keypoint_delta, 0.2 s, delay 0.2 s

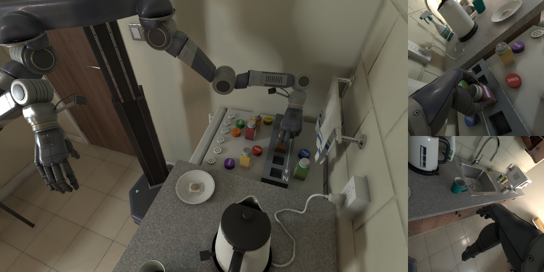R -413 489 371, 0 100 0, 32 0 -95, 96, tips 15 -12 123, 21 106 124, 4 106 125, -13 107 122, -28 104 102. L 294 678 640, 0 100 0, 35 0 94, 39, tips 15 -19 124, 24 -72 126, 7 -72 126, -10 -43 56, -22 -42 51. Base. Camera 791, -5 71 71, 100 7 0

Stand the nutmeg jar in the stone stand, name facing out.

R500500500500500500500500500 L500523500496499486506499513t501478495i499511498m499512496r500500500l501501500 B500500500
